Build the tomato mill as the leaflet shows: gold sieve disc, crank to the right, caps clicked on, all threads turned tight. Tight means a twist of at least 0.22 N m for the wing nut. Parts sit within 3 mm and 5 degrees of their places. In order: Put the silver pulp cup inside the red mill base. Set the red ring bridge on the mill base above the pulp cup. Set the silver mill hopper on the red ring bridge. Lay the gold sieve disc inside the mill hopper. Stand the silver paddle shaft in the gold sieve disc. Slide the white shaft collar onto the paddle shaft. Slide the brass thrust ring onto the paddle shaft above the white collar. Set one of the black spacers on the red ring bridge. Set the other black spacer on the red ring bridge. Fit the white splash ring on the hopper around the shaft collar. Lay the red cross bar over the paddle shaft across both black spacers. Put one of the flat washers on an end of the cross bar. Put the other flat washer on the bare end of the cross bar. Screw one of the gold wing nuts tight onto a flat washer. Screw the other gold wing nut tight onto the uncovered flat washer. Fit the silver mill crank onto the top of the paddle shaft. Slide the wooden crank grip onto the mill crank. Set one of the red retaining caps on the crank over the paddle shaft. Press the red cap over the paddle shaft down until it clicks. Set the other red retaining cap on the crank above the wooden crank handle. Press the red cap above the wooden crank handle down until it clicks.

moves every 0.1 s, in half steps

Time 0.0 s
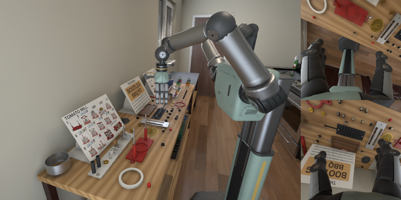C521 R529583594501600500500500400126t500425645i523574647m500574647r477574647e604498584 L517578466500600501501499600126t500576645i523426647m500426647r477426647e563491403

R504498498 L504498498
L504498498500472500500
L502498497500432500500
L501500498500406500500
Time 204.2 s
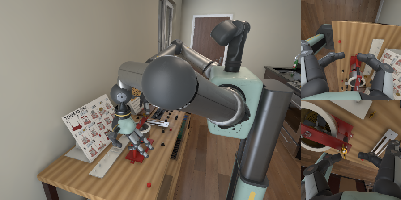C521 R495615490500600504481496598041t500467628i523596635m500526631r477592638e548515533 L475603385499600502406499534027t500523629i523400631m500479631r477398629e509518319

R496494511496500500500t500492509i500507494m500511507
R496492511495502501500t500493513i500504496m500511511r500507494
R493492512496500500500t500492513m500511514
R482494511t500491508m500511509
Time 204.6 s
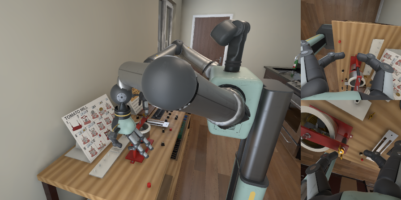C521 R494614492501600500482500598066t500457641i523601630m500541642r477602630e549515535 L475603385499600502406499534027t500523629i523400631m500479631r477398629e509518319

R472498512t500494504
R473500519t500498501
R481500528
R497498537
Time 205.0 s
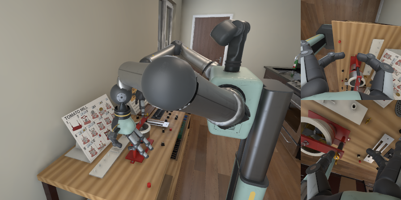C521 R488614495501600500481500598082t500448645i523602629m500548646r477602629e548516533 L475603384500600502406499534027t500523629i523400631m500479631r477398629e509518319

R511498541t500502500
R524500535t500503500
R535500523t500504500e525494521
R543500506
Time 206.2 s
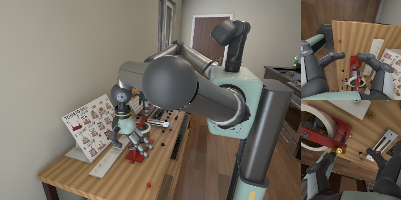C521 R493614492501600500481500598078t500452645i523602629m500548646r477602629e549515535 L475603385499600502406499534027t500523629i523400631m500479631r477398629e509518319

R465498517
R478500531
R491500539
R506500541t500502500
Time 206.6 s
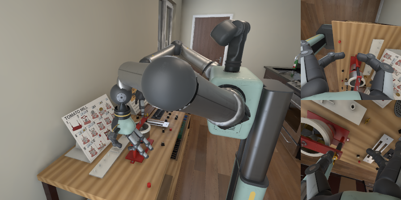C521 R488614497501600500481500598084t500446645i523602629m500548646r477602629e548516534 L475603384500600502406499534027t500523629i523400631m500479631r477398629e509518319

R520498537t500504500
R534498524t500505501
R542500511t500505501
R542500495t500505501
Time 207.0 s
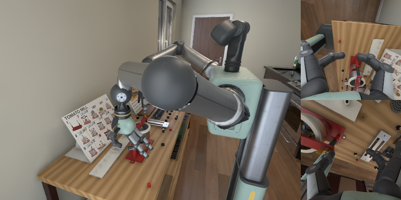C521 R493614502500600500482500598080t500450645i523602629m500548646r477602629e553516539 L475603385500600502406499534027t500523629i523400631m500479631r477398629e509518319

R538500478t500503500e508492502
R523498467
R509498461t500499500
R492500463t500497500
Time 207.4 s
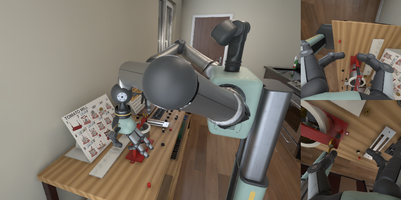C521 R498614497501600500482500598075t500455645i523602629m500548646r477602629e553515539 L475603385499600502406499534027t500523629i523400631m500479631r477398629e509518319

R479500469t500496500
R467498481t500495499
R464498495t500495499
R466498515t500496499
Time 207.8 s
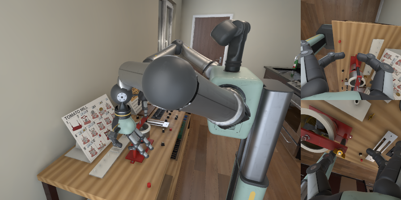C521 R492614492501600500481500598080t500450645i523602629m500548646r477602629e548515533 L475603385499600502406499534027t500523629i523400631m500479631r477398629e509518319

R472500528t500498500
R488500537
R504500541
R520498537t500503500
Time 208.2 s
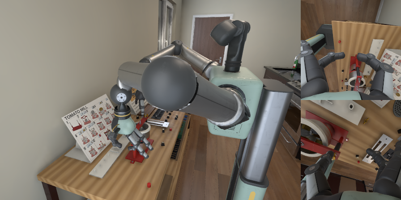C521 R488615499501600500481500598084t500446644i523602629m500548646r477602629e549516535 L475603384500600502406499534027t500523629i523400631m500479631r477398629e509518319

R532498528t500505500
R540500514t500505501
R544500500t500505501
R539500481
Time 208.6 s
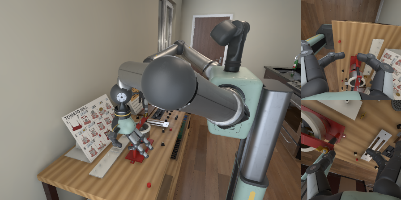C521 R494615502500600500482500598079t500451645i523602629m500548646r477602629e554516540 L475603385500600502406499534027t500523629i523400631m500479631r477398629e509518319

R528498468
R510498462
R499500462t500498500
R495500476t500497499
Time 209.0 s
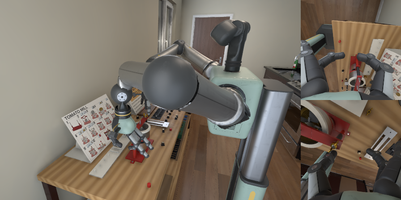C521 R497615495501600500482500598076t500454645i523602629m500548646r477602629e552515538 L475603385499600502406499534027t500523629i523400631m500479631r477398629e509518319

Rt500496499
Rt500495499
hold
R501498498t500495500
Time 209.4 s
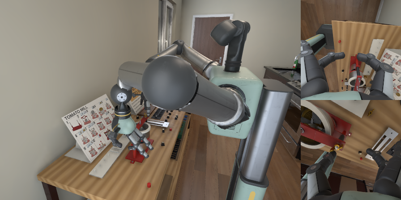C521 R497615494501600500481500598078t500452645i523602629m500548646r477602629e552515537 L475603385499600502406499534027t500523629i523400631m500479631r477398629e509518319

R489498491
R476498486t500496500
R467498493
R466500506
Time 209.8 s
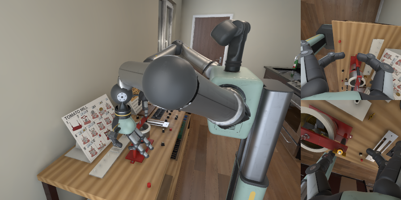C521 R492615492501600500481500598082t500448645i523602629m500548646r477602629e548516534 L475603385499600502406499534027t500523629i523400631m500479631r477398629e509518319

R473500519
R483498529t500501500
R495498536t500503500e506498506
R507500539t500505501e514496512
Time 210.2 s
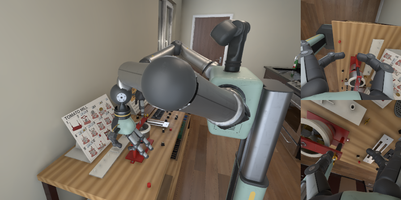C521 R487615497501600500481500598085t500445644i523602629m500548646r477602629e548516534 L475603384500600502406499534027t500523629i523400631m500479631r477398629e509518319

R519500534
R530500524t500506501
R537500512t500506500
R539500500t500506500
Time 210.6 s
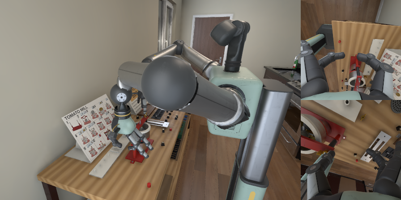C521 R492615502501600500482500598080t500450645i523602629m500548646r477602629e553516538 L475603385500600502406499534027t500523629i523400631m500479631r477398629e509518319

R538498487
R530498476
R516498468
R503500463t500498500
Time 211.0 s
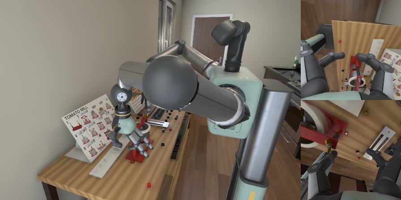C521 R498615498501600500482500598074t500456645i523602629m500548646r477602629e554515539 L475603385499600502406499534027t500523629i523400631m500479631r477398629e509518319

R490500466t500496500
R478500474t500495500
R471498486t500495500
R470498496t500494499
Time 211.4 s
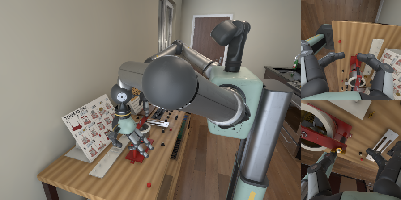C521 R494615493501600500481500598077t500453645i523602629m500548646r477602629e549515535 L475603385499600502406499534027t500523629i523400631m500479631r477398629e509518319

R480498502
Rt500497500
R509496496
R521494487
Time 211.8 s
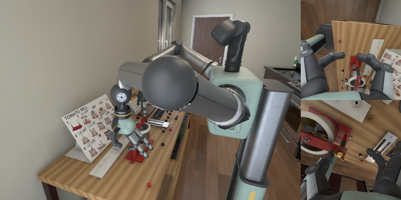C521 R492615492501600500481500598082t500448645i523602629m500548646r477602629e548516534 L475603384500600502406499534027t500523629i523400631m500479631r477398629e509518319

R521496471t500502500
R516498461
R510500471
hold
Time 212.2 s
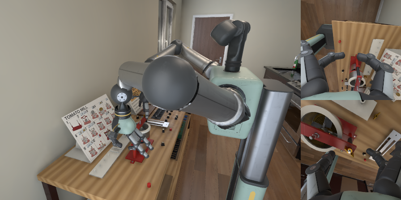C521 R495615485501600500482500598081t500449645i523602629m500548646r477602629e547515532 L475603384499600502406499534027t500523629i523400631m500479631r477398629e509518319

hold
hold
L503498502
hold
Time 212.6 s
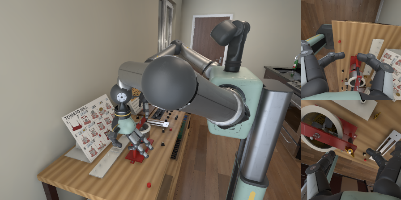C521 R495615485501600500482500598081t500449645i523602629m500548646r477602629e547515532 L475603385499600502406499535027t500523629i523400631m500479631r477398629e509518319

hold
R504498498
hold
hold
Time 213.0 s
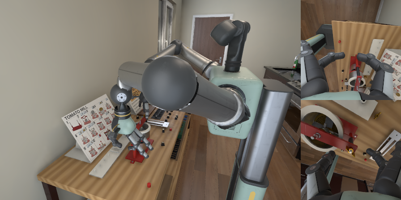C521 R495615485501600500482500598081t500449645i523602629m500548646r477602629e547515532 L475603384500600502406499534027t500523629i523400631m500479631r477398629e509518319

hold
R503498502t500503500m500496500
R503496502500498500500t500507498m500493496
R503496502500496500500t500510493m500490491
R503498502500496500500t500510490m500489487
R503498502500496500500t500509488m500490488
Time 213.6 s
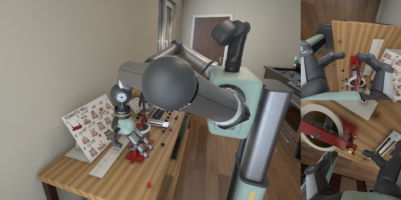C521 R495614485501600500479500598059t500459639i523602629m500536638r477602629e547515532 L475603384500600502406499534027t500523629i523400631m500479631r477398629e509518319

R503500502t500509490m500490493
R502512501499498502500t500509493m500490497
R502524501m500494499
R503526502500500500500t500504499m500495500
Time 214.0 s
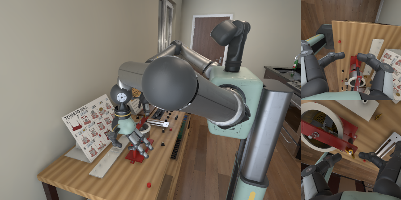C521 R495617485500600500478500598037t500470628i523602629m500525631r477602629e547516532 L475603384499600502406499534027t500523629i523400631m500479631r477398629e509518319

R504522500t500504501m500497500
R503512499t500505502
Rt500507500i500499501m500498498
Rt500501500i500501500m500500499
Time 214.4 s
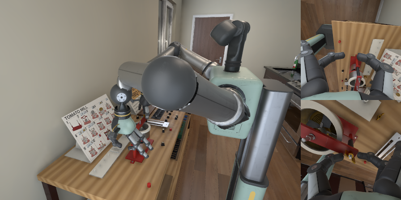C521 R495620485501600500478500598029t500475629i523602629m500522631r477602629e545518532 L475603384500600502406499534027t500523629i523400631m500479631r477398629e509518319

Rm500499500
Rt500501499i500499501m500495499r500499500
R503500502t500502500i500499500m500498501r500500499
R503502502t500506500m500496501r500501499
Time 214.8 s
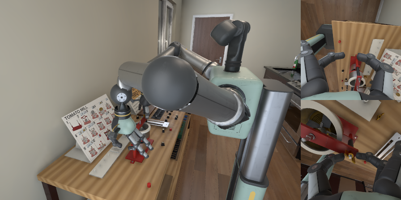C521 R495620485501600500478500598025t500476629i523601630m500519630r477601630e545518532 L475603384499600502406499534027t500523629i523400631m500479631r477398629e509518319

Rt500508500i500501499m500496501
Rt500504500m500495500
Rt500503500m500495500
R502498501500506500500t500503500
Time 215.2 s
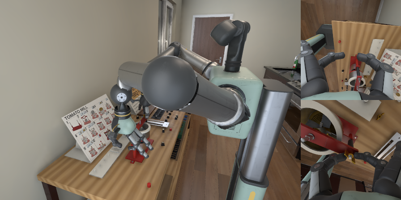C521 R495621485501600500479500598014t500482629i523603629m500514631r477603629e545518532 L475603384500600502406499534027t500523629i523400631m500479631r477398629e509518319

R503498502500540500500t500503500e497504501
R504500500500578500500t500502498i500499501m500494497r500499501
R504500500499596502500t500509494i500496503m500484490r500495504
R503500502499596502500t500514490i500494505m500476482r500494505
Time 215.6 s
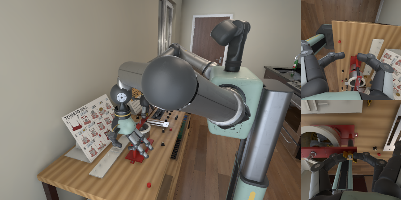C521 R495621485500600500535500594011t500483628i523600631m500512630r477600631e545521534 L475603384499600502406499534027t500523629i523400631m500479631r477398629e509518319

R504498500500598500500t500512492i500494505m500479485r500494505e498516508
R504496500500598500500t500512493i500494505m500480488r500494505
R504496500500598500500t500511494i500494505m500482489r500494505e500498500
R504496500499598502500t500510495i500493505m500483490r500493505e501494498
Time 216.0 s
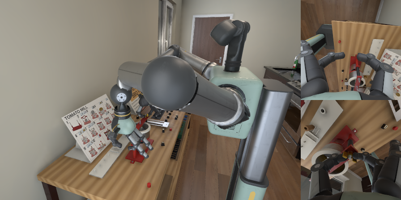C521 R495621485500600500589500545010t500483629i523593636m500511630r477594637e545523535 L475603384499600502406499534027t500523629i523400631m500479631r477398629e509518319

R505498499499598502500t500509495i500493504m500485491r500493504
R505498499497598501500t500508496i500493504m500487493e500502500
R504498500498598499500t500506497i500493504m500489494r500494503e500492496
R505498499500598500500i500493504m500490495r500493504
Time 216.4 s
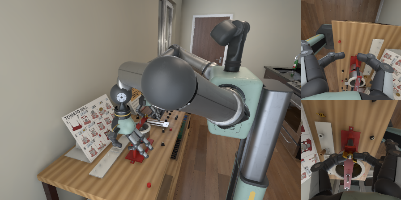C521 R495621484500600499598500482011t500483629i523586641m500511631r477587641e545523535 L475603385500600502406499534027t500523629i523400631m500479631r477398629e509518319

R503498499500598500500t500505497i500493504m500491495r500493504e496508500
R503498499499592502500i500494503m500492496r500494503e499494495
R504498500499558502500t500505497m500493496
R504498500500522500500
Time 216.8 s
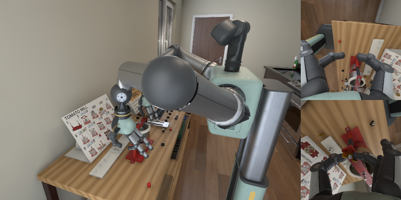C521 R495621484499600500570500429012t500482629i523579645m500511631r477579645e545522535 L475603384499600502406499534027t500523629i523400631m500479631r477398629e509518319

Rm500492496r500498501
hold
R504498500500506500500t500506497m500491495r500499500
R504498500500526500500
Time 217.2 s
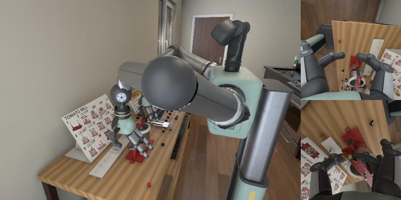C521 R495621484500600500567500426012t500482629i523578645m500511631r477577645e545523534 L475603384500600502406499534027t500523629i523400631m500479631r477398629e509518319

R504498500499548502500
R504498500499558502500e499508502
R504498500500556500500e497498494
R504498500500538500500t500507497m500490495
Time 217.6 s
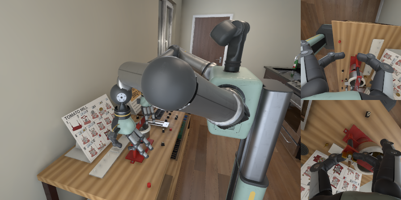C521 R495621484500600500536500407012t500481629i523578645m500512631r477577645e544523534 L475603384500600502406499534027t500523629i523400631m500479631r477398629e509518319

Rt500508496m500489494
Rm500490494
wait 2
Rt500505497i500506497m500495496r500507497
R504496500t500499499i500516491m500504499r500517491
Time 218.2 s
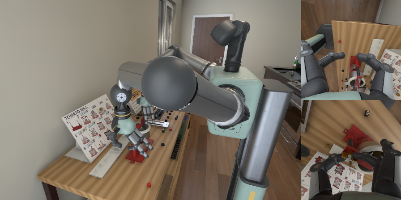C521 R495621484500600500534500406013t500481629i523579645m500512631r477579644e544523535 L475603384500600502406499534027t500523629i523400631m500479631r477398629e509518319

Rt500494500i500518489m500510500r500519489
Rt500494500i500516489m500511500r500515490
Rt500494500i500511491m500510500r500509493
R505494503t500496500i500507494r500506495
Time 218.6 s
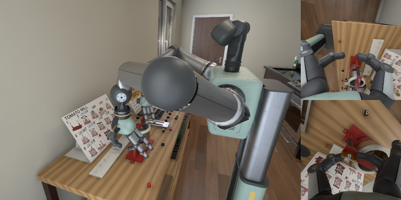C521 R495620484500600500533500406029t500476629i523599632m500522630r477599633e544523534 L475603384500600502406499534027t500523629i523400631m500479631r477398629e509518319

R504482505t500497500m500501500
R505468503e507478495
R504464500e510466490
R503468499t500501500r500501499e511462485
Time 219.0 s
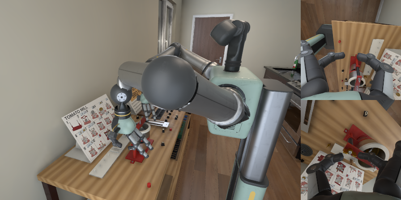C521 R495616484499600500532500405033t500473629i523602629m500524630r477602630e546519534 L475603385499600502406499535027t500523629i523400631m500479631r477398629e509518319

R503480499e506478490
R502492501t500502500e500494496
hold
hold
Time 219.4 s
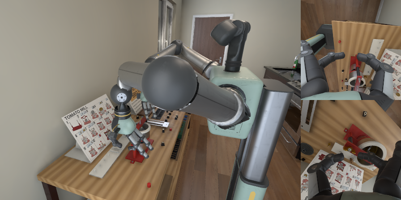C521 R495613484500600500532500405031t500475629i523602629m500523630r477601630e547515533 L475603384500600502406499534027t500523629i523400631m500479631r477398629e509518319

hold
hold
R492492514497510501500t500503500m500497500
R479490529494520499500t500504500m500495500
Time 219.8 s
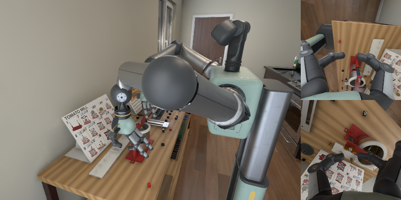C521 R494612485499600499529500404030t500476629i523602629m500523630r477601630e548516533 L475603384499600502406499534027t500523629i523400631m500479631r477398629e509518319

R468506544492528498500t500504500
R463526552489532498500t500504500m500495500
R458534557489534498500m500495500
R459534555491534499500t500503500
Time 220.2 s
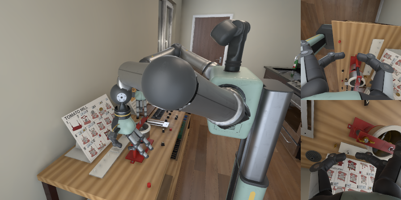C521 R486616495501600492507492401019t500480629i523602629m500517630r477601630e548522538 L475603385499600502406499534027t500523629i523400631m500479631r477398629e509518319

R460536553490534501500t500503499
R462540550489534503500t500501499i500500501m500497499r500501499
R467548545489536503500t500505497i500496503m500491496r500498501e495542513
R470556540489536503500t500501500i500499500m500500501r500501499
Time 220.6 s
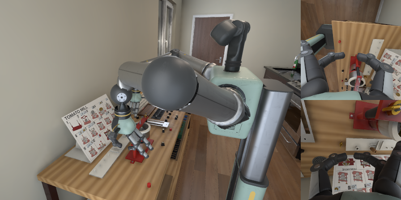C521 R477626506497599484480484403012t500483628i523602630m500512629r477600632e547531542 L475603384499600502406499534027t500523629i523400631m500479631r477398629e509518319

R476560534491534504500i500501499r500504497
R481568528491534504500i500504496m500505502r500503498
R489570519492534507500r500503497
R495574513492532507500i500504496
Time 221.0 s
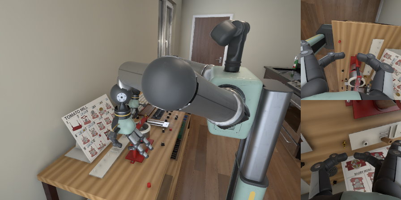C521 R472641512490597479456477413014t500483629i523599632m500515631r477601630e548543546 L475603385500600502406499534027t500523629i523400631m500479631r477398629e509518319

R500576504493526505500i500504496r500502498
R503574502495518504500i500504496e500546504
R503562499
R500542500499502502500
